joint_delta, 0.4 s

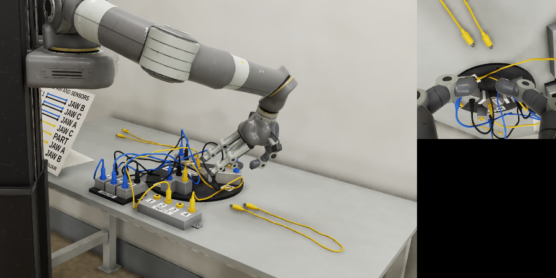R joints 59 98 74 101 124 -86 48, 538 15 140, -18 28 -94, -95 -31 8, 23, tips 0 -24 157, 30 125 157, 0 22 160, -30 124 157. Torso joints 978. Base. Camera 249 -1306 636, 13 95 -30, 99 -11 6

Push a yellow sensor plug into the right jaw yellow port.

R413566515363490415253500t500499500i500500500m500500500r500500500 B500500500
